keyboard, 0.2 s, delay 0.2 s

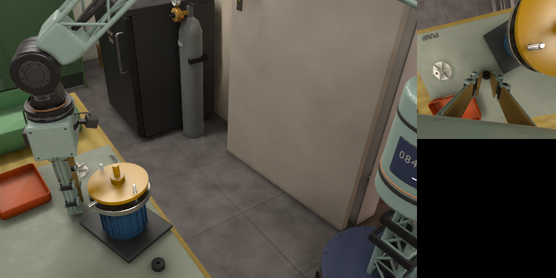R -315 628 659, 0 100 0, 22 0 -98, 25. Camera 671, 0 57 82, 100 0 0

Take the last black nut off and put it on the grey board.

> z13
